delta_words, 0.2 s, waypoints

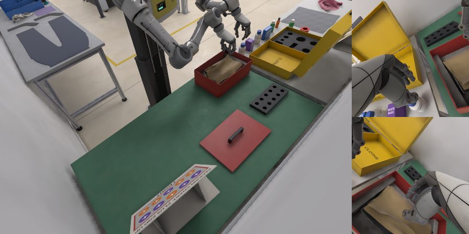R 253 716 1056, -1 100 -1, 81 0 -59, 28, tips 15 28 134, 25 73 135, 7 73 135, -11 43 71. L 372 718 1213, -1 100 0, -81 0 58, 28, tips 15 -29 134, 25 -73 136, 7 -73 135, -11 -43 72. Base. Camera 1727, -9 79 61, 99 11 0

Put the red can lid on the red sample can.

R left 6 up 3 near 1 tipaway 0 open 1t500500500i500500500m499501500r500500500 L left 6 up 3 near 1 tipaway 0 open 1t500500500i500500500m500500500r500500499 B499500500
